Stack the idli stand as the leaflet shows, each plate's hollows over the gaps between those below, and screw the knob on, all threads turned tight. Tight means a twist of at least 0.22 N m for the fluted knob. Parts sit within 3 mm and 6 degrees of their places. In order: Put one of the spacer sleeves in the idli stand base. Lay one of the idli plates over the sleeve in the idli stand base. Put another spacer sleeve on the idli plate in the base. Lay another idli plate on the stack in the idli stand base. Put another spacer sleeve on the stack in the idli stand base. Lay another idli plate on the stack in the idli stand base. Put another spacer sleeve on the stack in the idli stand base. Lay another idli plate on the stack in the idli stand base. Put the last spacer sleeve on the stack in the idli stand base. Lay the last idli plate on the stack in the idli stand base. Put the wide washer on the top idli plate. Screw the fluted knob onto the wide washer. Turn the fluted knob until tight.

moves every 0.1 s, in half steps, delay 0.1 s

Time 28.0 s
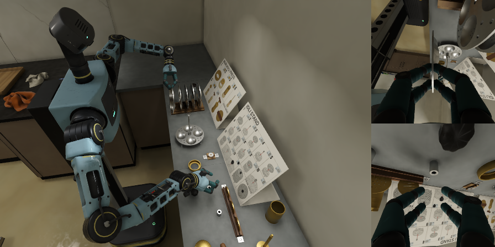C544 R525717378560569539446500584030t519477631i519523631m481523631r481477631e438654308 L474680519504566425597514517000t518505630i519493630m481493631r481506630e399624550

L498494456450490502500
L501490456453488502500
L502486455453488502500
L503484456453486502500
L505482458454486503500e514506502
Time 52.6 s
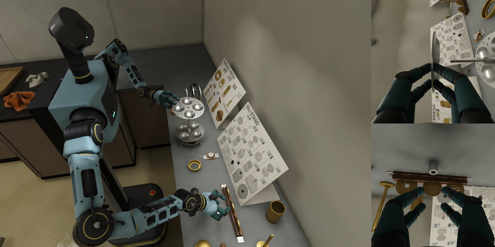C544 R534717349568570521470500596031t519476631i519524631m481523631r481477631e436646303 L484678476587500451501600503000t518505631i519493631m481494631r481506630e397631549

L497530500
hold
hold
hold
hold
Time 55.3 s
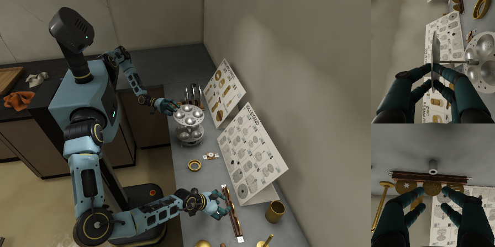C544 R534717349568570521470500596031t519476631i519524631m481523631r481477631e436646303 L484689476588500453500600500000t519505631i519493631m481494631r481506630e399640548

R496532501500488497500 L497538500
R496550501500484497500 L497560500500500497500
R497552500499484498500 L497572500500498497500
R497550500500490500500 L496578498
R497540500 L496578498502498499500
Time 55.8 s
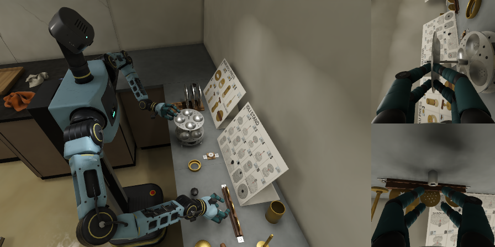C544 R534725349567569527462500592031t519476631i519524631m481523631r481477631e437648305 L484700476589499454501600500000t519505631i519493631m481494631r481506630e401646546

R497526500 L496572498502498499500e521546478
L497562500502498499500
R497502500 L497546500
L497530500
L497516500
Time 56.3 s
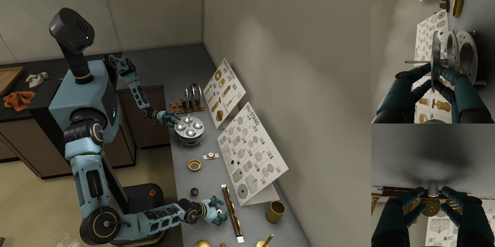C544 R534730349567569528461500592031t519476631i519524631m481523631r481477631e438651306 L484714476589498454502600501000t519505631i519493631m481494631r481506630e405656541

Lt499476485i501538469m501538470r501465472
hold
hold
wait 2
R498498501t500512500i500488500m500488500r500512500 Lt500487494i500522488m500522488r500480489
Lt501500500i500501500m500500499r500499500
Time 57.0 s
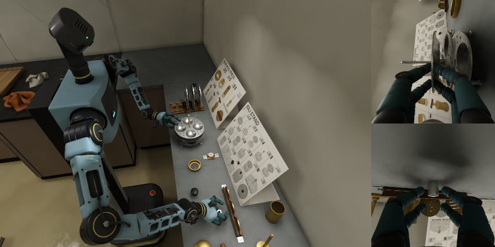C544 R534730349567569528461500592031t519476631i519524631m481523631r481477631e438651306 L483715476589498455502600501000t518505631i519493631m481494631r481506630e406657540

Rt500504500i500496500m500497500r500504500 Lt500502500i500498500m500498500r500502500
Rt500503498i500493497m500494498r500506498 Lt500504500i500496500m500496500r500504500
Rt500507496i500487494m500490495r500510495 Lt500509499i500493499m500493499r500508499
Rt500511496i500483493m500485494r500515494 Lt500509499i500492499m500493499r500510500
Lt500506500i500496500m500496500r500507501
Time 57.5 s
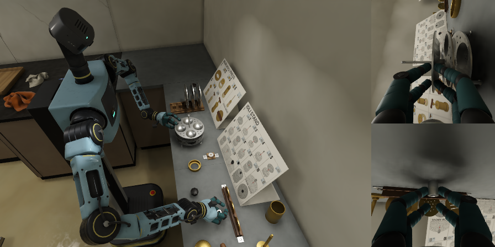C544 R534730349567569528461500592014t519485630i519515631m481511630r481489630e438651306 L483715476589499455502600501006t518510631i519488631m481489631r481510630e406657540

hold
Lr500500501
Lt500499500r500499500
hold
Lr500499500
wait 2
R498488501 L489500506
R498470501 L473502514
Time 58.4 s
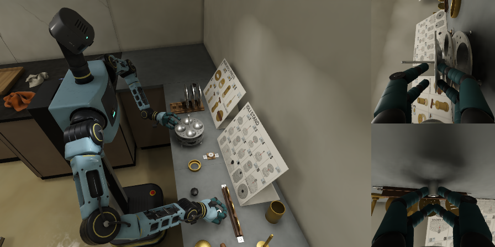C544 R534730349567569528461500592013t519486630i519515631m481506628r481494628e438651306 L483715476589499455502600501015t518515631i519484631m481485631r481516631e406657540

R496448511500496500500 L456500525503502500500
R489434532500490500500 L446496535506506498500
R482432561500482500500 L458484541512514496500
R473436591500474500500 L481472541521522494500
R468440610500468500500 L504464540527530492500
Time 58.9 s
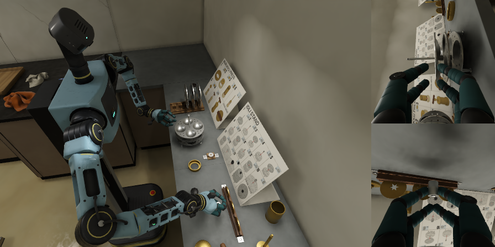C544 R532718355565569532455500590013t519486630i519515631m481506628r481494628e438645304 L475714482587500450503600506015t518515631i519484631m481485631r481516631e402652543

R467442619502464499500 L516460539531532491500
R466442621502462499500 L520458538531534491500
R463444624502462499500 L520456538532534492500
R463444624500462500500e525526521 L519454536532534492500
R463446624501462502500 L522454537532534492500
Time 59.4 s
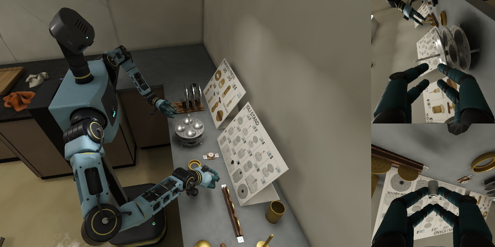C544 R525706381555569547434500575013t519486630i519515631m481506628r481494628e441645305 L478705489573509432513596526015t518515631i519484631m481485631r481516631e400639548

R465446623501462502500 L520456535531534491500
R465446623503464500500 L522456537531534491500
R465446623502464499500 L520456535531534491500
R465448623500464500500 L520456535532534492500
R466448624500462500500 L520458535532534492500
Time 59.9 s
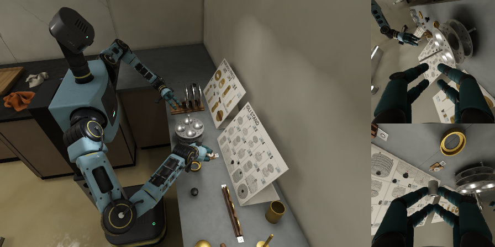C544 R518695408540569560416500555013t519486630i519515631m481506628r481494628e449652312 L483696497555522419528586542015t518515631i519484631m481485631r481516631e399631550

R466450624500462500500 L519458533532534492500
R466452624502462499500 L519460533532534492500
R465452626500462500500 L518462532534534491500
R465454626500462500500 L518464532534532491500
R465454626500462500500 L515466532534532491500
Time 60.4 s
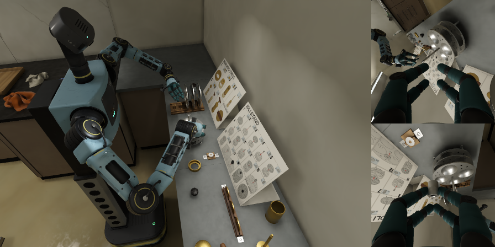C544 R511685436521569569404500529013t519486630i519515631m481506628r481494628e463658328 L487688505536540415544572553015t518515631i519484631m481485631r481516631e400628550

R463456624502464499500 L515468532534532491500
R465456623502464499500 L514470530534532491500
R467462613500466500500 L514470530534532491500
R471472595500470500500 L512472528534532491500
R477492567500480500500 L512474528534532491500
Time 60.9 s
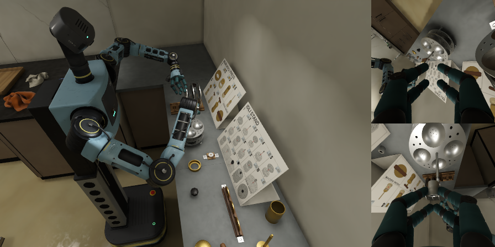C544 R503676463502570572400500503013t519486630i519515631m481506628r481494628e475657351 L490682512519558421562555556015t518515631i519484631m481485631r481516631e405628550

R487514536502490499500 L512478528535530490500
R493524511 L511480530535530490500
L509482531535530490500
L509486534535532490500
L509490537535532490500
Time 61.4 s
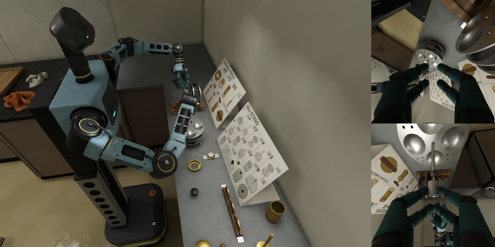C544 R501679469497570572400500496013t519486630i519515631m481506628r481494628e476657360 L492679520508576435578536551015t518515631i519484631m481485631r481516631e411628549

L508494539535532490500
L508498539535530490500
L507502541535530490500
L507504541535530490500
L505506542535532490500
